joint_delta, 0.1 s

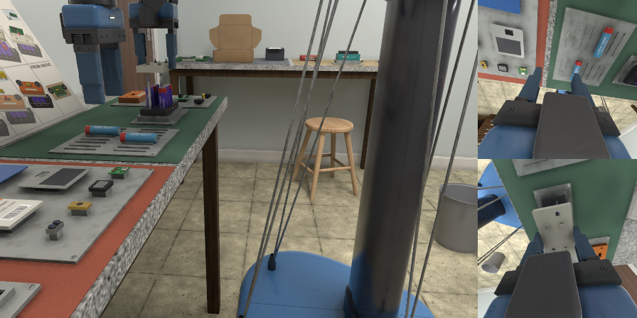R joints -32 8 89 0 -97 -58, 426 4 925, 0 0 -100, 100 1 0, 58. L joints 9 -1 97 0 -96 -9, 423 273 906, 0 0 -100, 1 -100 0, 58. Torso joints 832. Base. Camera 156 806 1001, 10 -93 -35, -99 -11 0

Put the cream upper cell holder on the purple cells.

R500500497500503499494 L500500500500500500500
